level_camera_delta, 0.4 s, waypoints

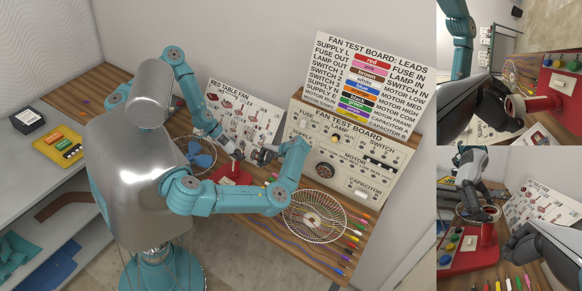R 207 1127 1008, -38 91 -15, -33 2 94, 0, tips 14 41 124, 21 51 125, 4 49 124. L 100 1096 1038, 46 82 34, -59 0 80, 50, tips 15 -13 124, 21 -78 125, 4 -78 125. Base. Camera 1281, 2 71 70, 100 -2 0

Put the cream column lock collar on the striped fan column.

R499501499501501501500t501503499i500498499m500500499 L500528500500500500486t501487499i499508499m500504499 B500500500
